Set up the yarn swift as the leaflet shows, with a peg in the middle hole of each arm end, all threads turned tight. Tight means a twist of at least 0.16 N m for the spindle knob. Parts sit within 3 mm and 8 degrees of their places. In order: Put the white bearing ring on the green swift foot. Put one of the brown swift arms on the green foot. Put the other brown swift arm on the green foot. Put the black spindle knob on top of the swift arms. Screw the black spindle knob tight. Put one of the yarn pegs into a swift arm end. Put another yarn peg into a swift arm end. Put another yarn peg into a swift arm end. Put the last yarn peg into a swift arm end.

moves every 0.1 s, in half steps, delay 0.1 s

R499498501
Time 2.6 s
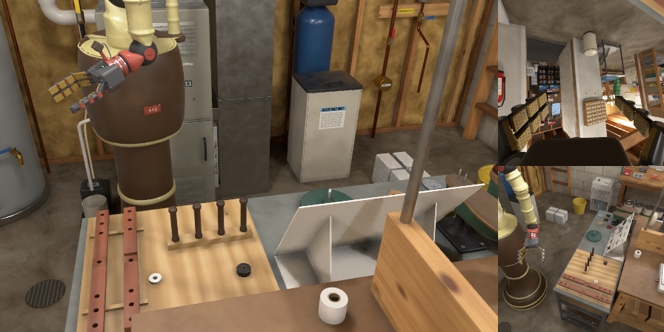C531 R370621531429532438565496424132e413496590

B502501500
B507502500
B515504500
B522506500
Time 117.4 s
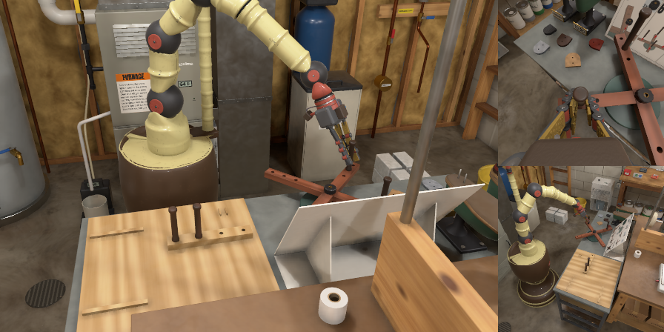C531 R575672551544585470443501418015e461559604

hold
hold
hold
hold
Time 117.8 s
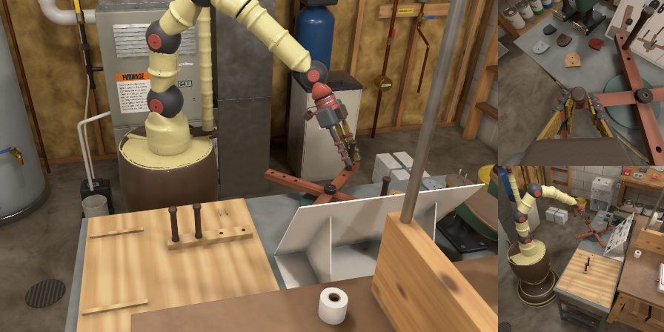C531 R575672551544585470443501418030e461559604

hold
hold
hold
hold
R486486509
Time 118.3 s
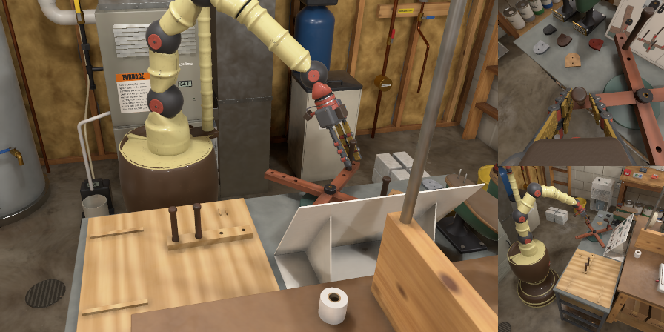C531 R575672551544585470443501418036e461559604

R472474517
R459460527
R449456531
R444460523
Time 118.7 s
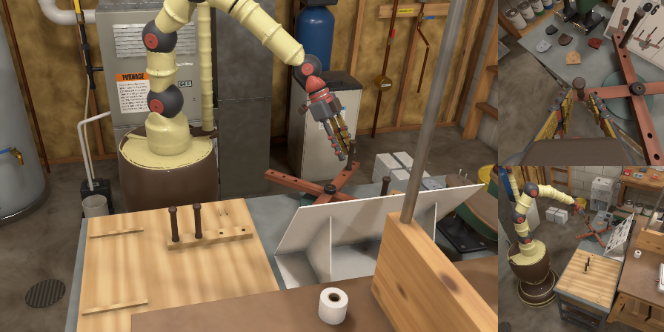C531 R569667555544585470443501418036e455556607

R438470509500504500500e453478516
R422484482500510500500
R402494459500516500500
R387506441501520501500
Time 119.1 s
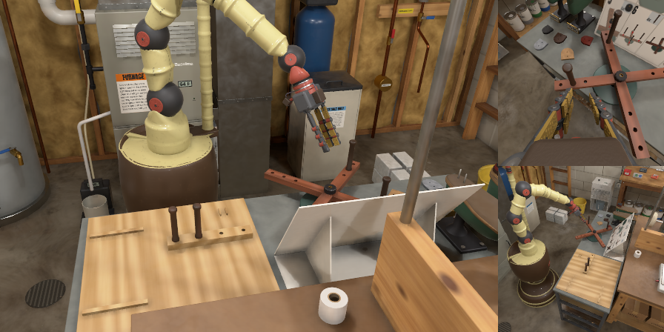C531 R556662555543584468439501420036e443552611

R382508434501524501500
R384510430500526503500
R384512430499528501500
R384512427499530501500
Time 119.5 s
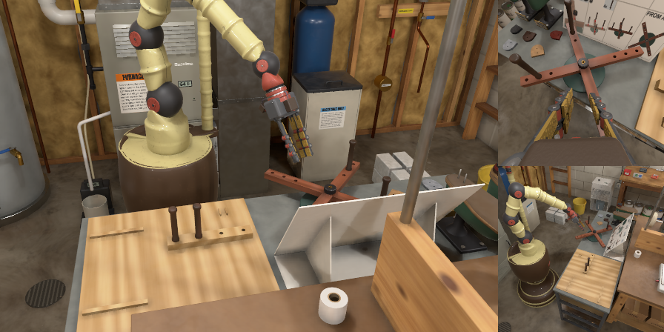C531 R532665542538585462428501431036e432550614

R382514428499530501500
R384512427500530503500
R385514426500530503500
R384514424499532501500
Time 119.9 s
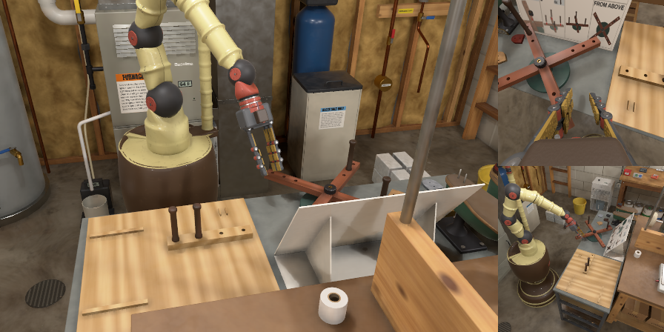C531 R509668527529585456415502447036e426550616

R384514424499532501500
R384514424499530501500
R385514423499528504500
R387516421499526504500
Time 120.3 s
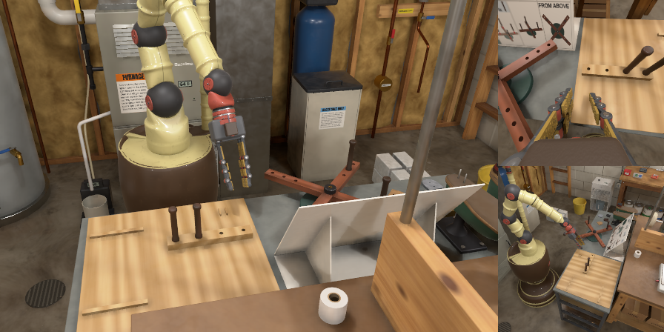C531 R487672512520585451406502465036e425551615

R392514418499526501500
R408514420499522501500
R430514425499518501500
R459512439
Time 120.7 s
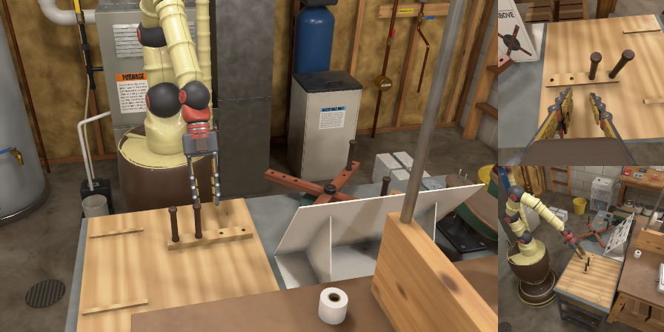C531 R467676496512585449402501480036e427552608

R479508456499506501500
R491500477
R497496492
hold
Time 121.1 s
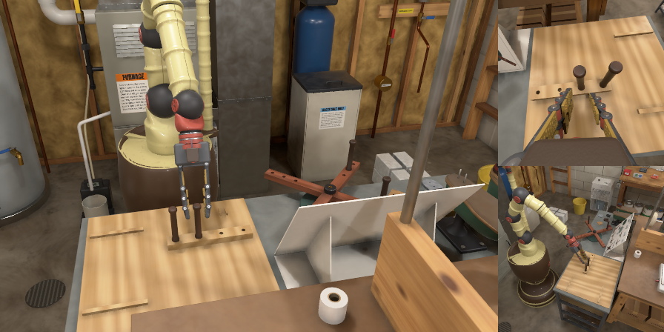C531 R463678488509585449401501484036e428553600

hold
hold
hold
hold
R500498500
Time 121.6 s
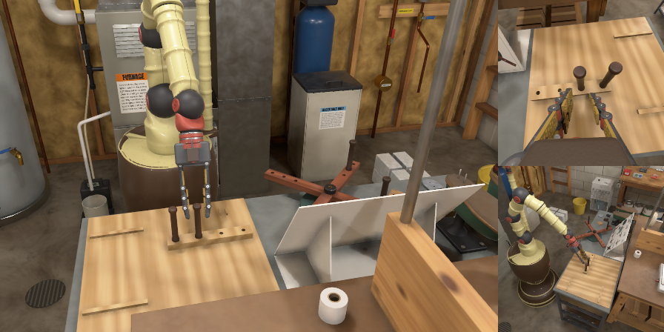C531 R463678488509585448401501484036e429553600

hold
hold
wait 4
R499500493
R500502480
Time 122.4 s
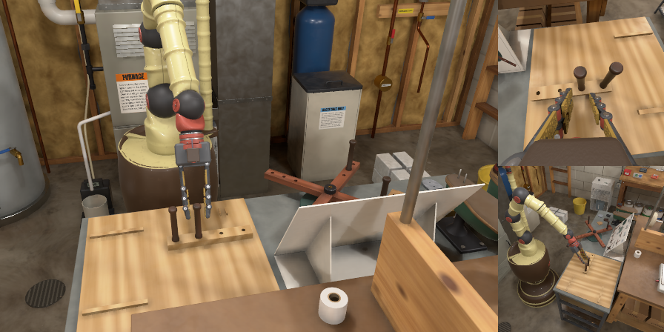C531 R463678488509585448401501484036e429553600

R501506467
R504506462
R503506466
R503500475
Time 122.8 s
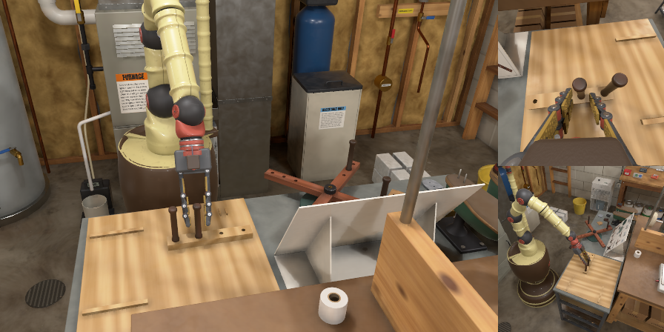C531 R464680481509585448401501484036e430554594

R499498487
R499496496
hold
R499496501499500501473
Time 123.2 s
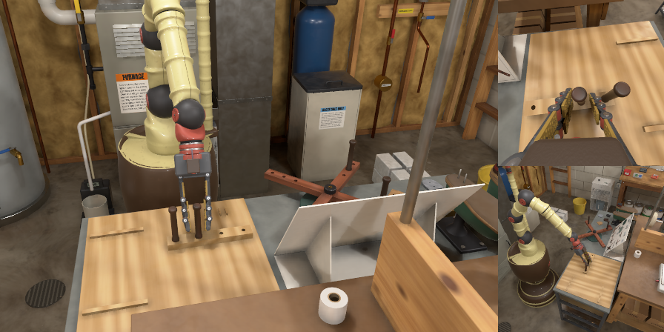C531 R464680479509585448401501484036e431555591

hold
hold
hold
hold
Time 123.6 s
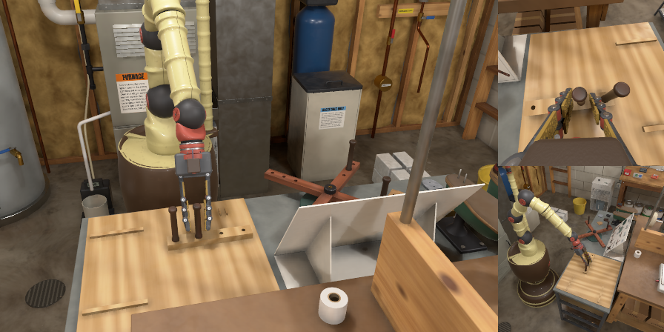C531 R464680479509585448401500484036e431555591

hold
hold
hold
hold
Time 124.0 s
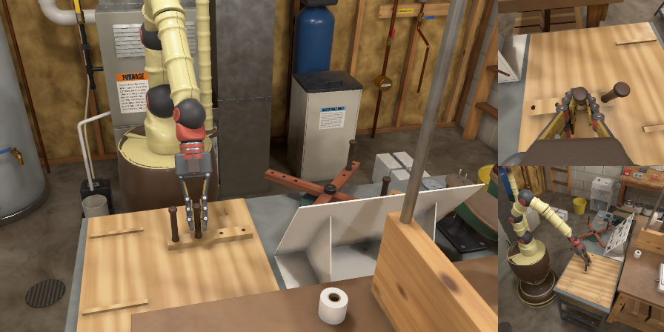C531 R464680479509585448401500484016e431555591

hold
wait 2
R499478501
R501460501
R514444503500496500500
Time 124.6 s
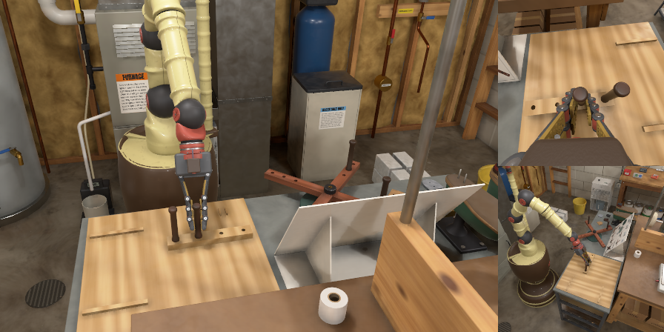C531 R464679479509585448401500484015e431555592

R535442507501490499500
R568446508500482500500
R596454514500474500500
R613462517500468500500
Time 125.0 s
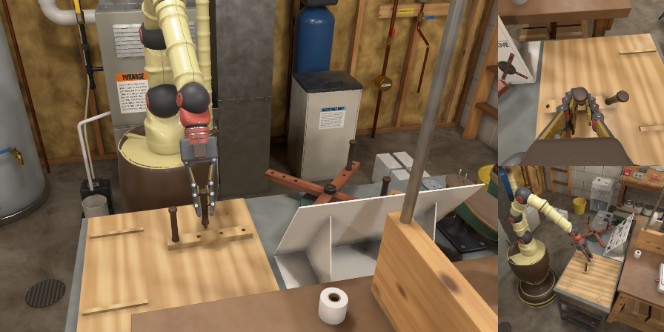C531 R472668480512585449403500478015e431552596

R619464516500464497500
R620466518500462497500
R620468518500460497500
R620472518500460497500
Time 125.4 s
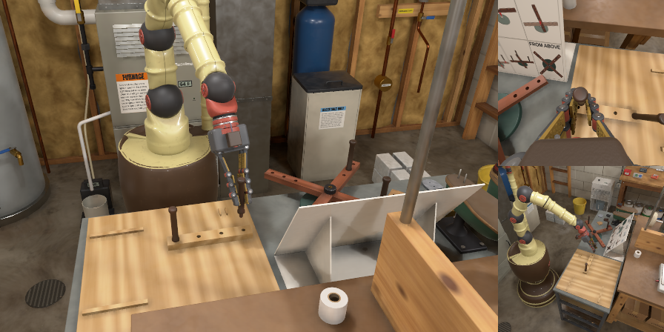C531 R495662483523585453410499456015e435552595

R620476518500462497500
R617480515500464497500
R609490515500468497500
R588512514500474497500
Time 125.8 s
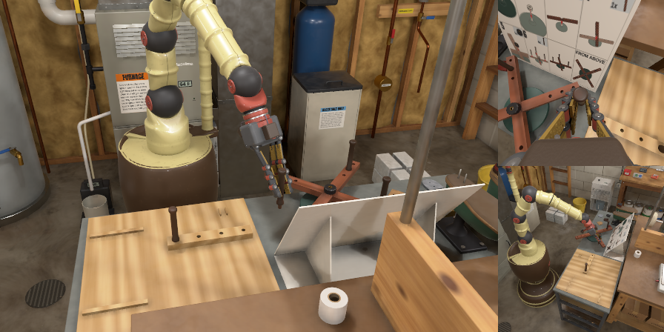C531 R520657486534585460425499434015e441553591

R564530510500480497500
R534538506500486497500
R513536501
R500520500
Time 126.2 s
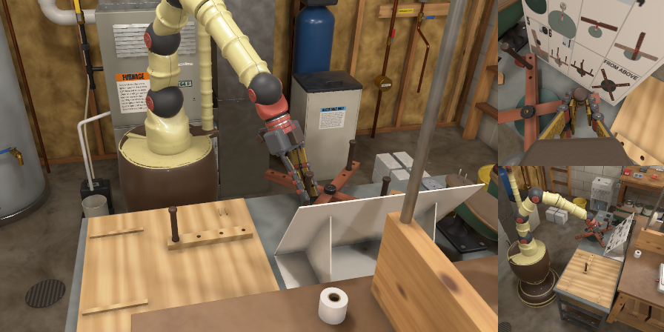C531 R535662488540585466435500424015e448557585

hold
hold
R496498501500498500500
R497498500
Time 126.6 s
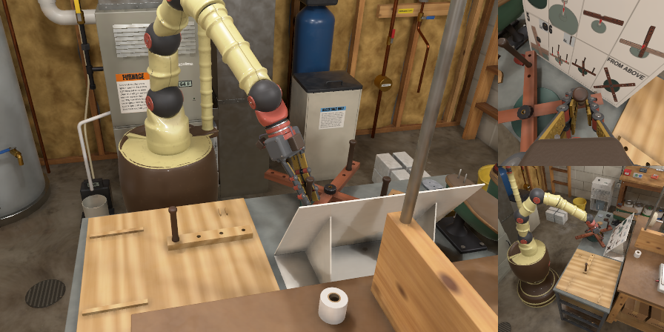C531 R535665488541585466436500423015e449558585

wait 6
R496496501
hold
hold
hold
hold
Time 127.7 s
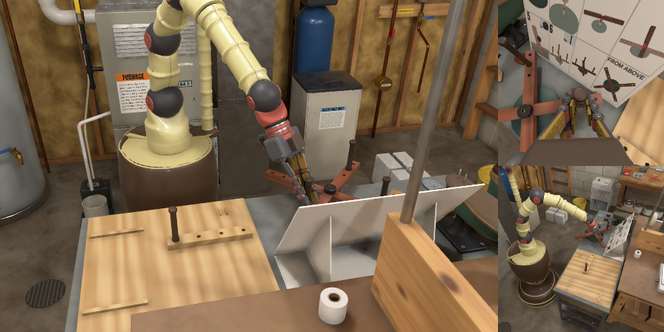C531 R535665488541585467437500422015e449558584

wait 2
R499498501
R500500500
R501502499
R501502499
R500504500
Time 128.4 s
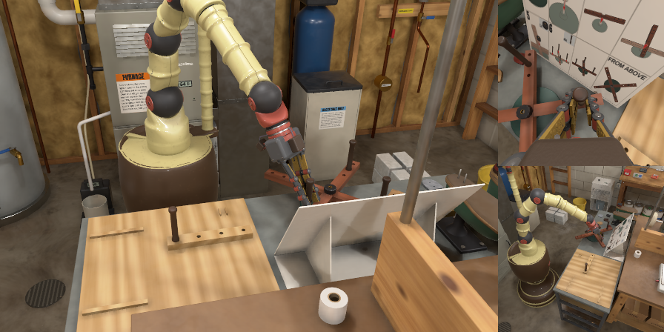C531 R535666488541585467437500422015e449558584

R499504501
R497506500
R497506500
R497508500
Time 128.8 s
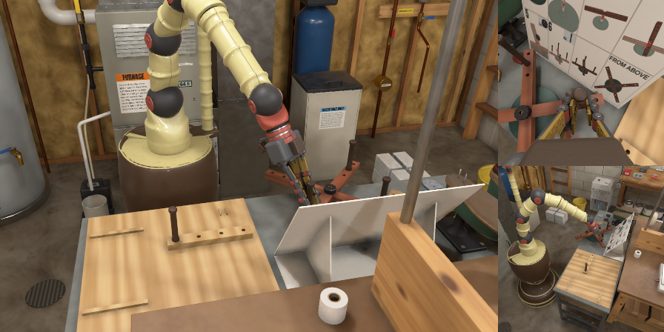C531 R536668488541585467437500422015e450559583

R496506501
R496506501
R496506501
R496506501
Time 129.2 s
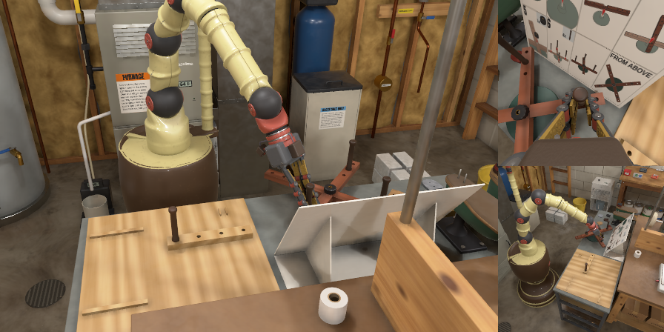C531 R535670488541585467437500423015e450559583

R496506501
hold
R497500503
hold
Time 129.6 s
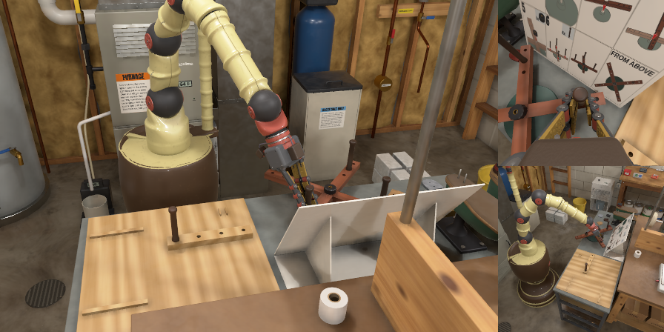C531 R535672488541585467437500422015e451560582

hold
hold
R497496500500500500521
hold
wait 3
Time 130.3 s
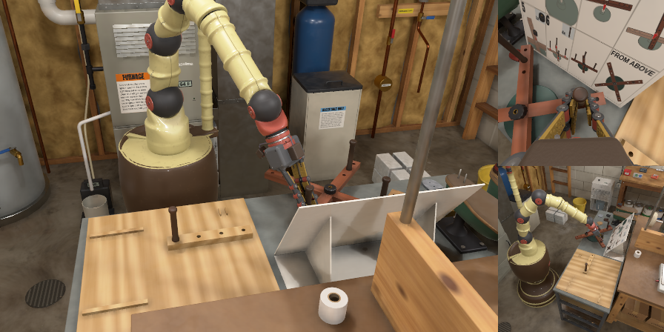C531 R535672488541585467437500422016e451560582

hold
hold
hold
hold
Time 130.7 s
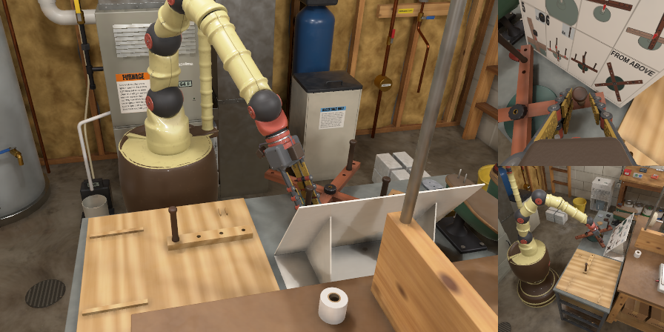C531 R535672488541585467437500422036e451560582

hold
R486486511
R473474521
R459460530
R451454536
R441458534500504500500
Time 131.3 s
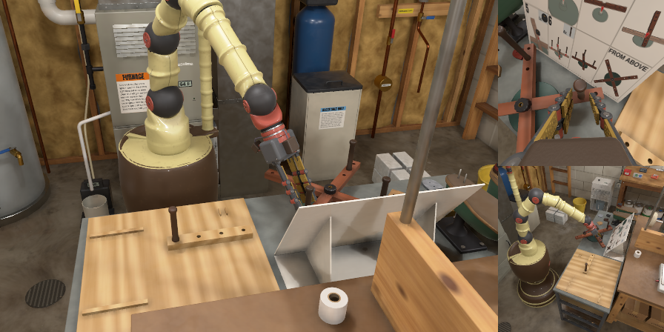C531 R531668492541585467437500422036e446557587

R429468529500508500500
R405486516501514501500
R383502505501518501500
R367514498501524501500
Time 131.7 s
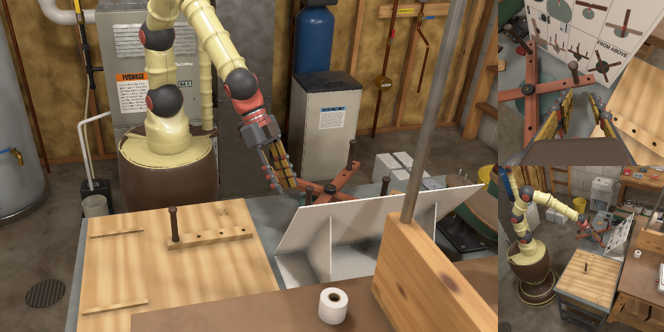C531 R517661497540584464433500426036e437552597

R363520493501528501500
R363522491501530501500
R361524489500530503500
R361526489500530503500
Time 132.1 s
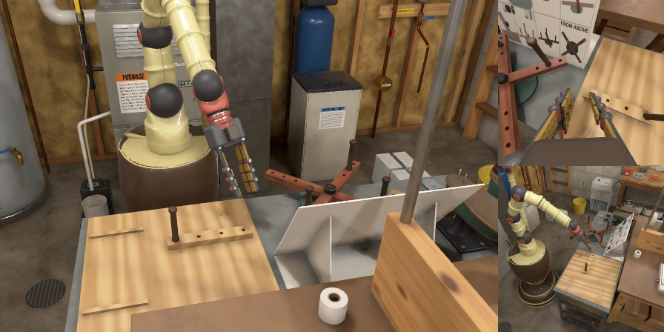C531 R490665497533585458421501439036e429551605

R361526486500530503500
R364528484501530501500
R371526479500528503500
R392528475500522503500
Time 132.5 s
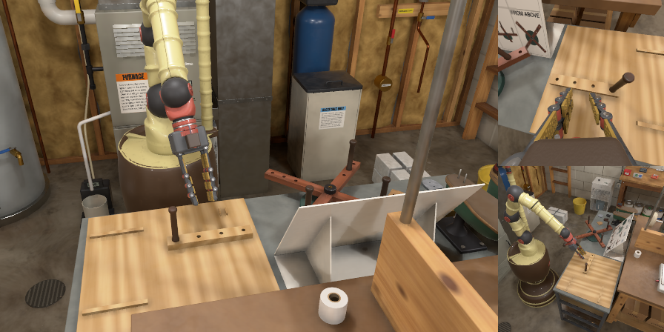C531 R464671494525585453410501456036e424551608

R418526469500516503500
R452520463500512503500
R477514466
R494506477
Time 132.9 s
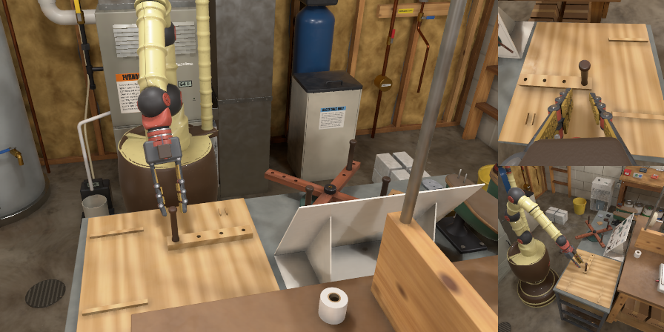C531 R447676488519585451406501466036e423553604

hold
hold
hold
hold
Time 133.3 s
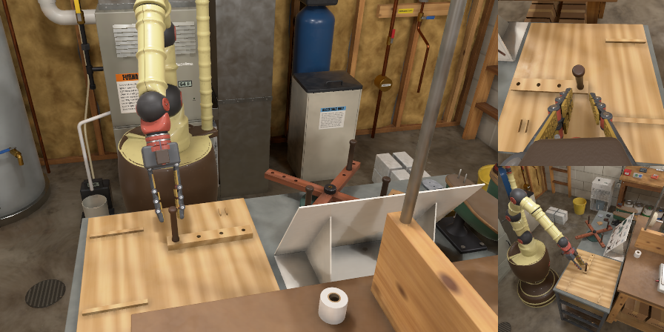C531 R446677485517585451405500467036e424553601

hold
hold
R501498501
hold
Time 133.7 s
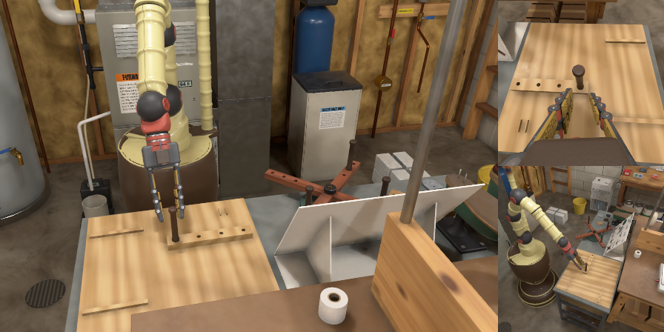C531 R446677485517585450405500467036e424553600

hold
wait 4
R503500492
R507504479
R511508466
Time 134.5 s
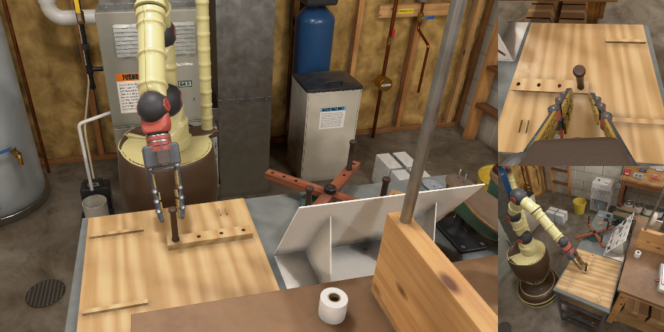C531 R447677485517585450405500468036e424553600

R513510462
R511508466
R508504475
R506498486
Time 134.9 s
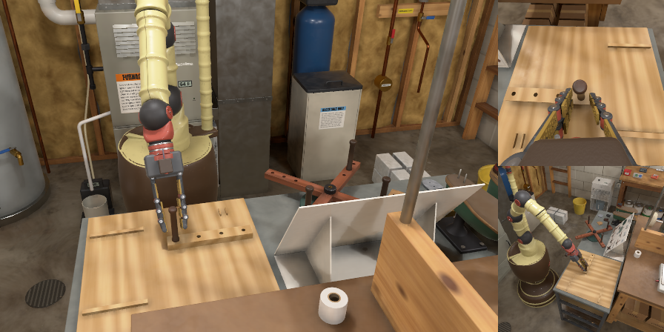C531 R449680477517585451405500468036e425555592

hold
R499496501
R499498501499500499473
R499498501
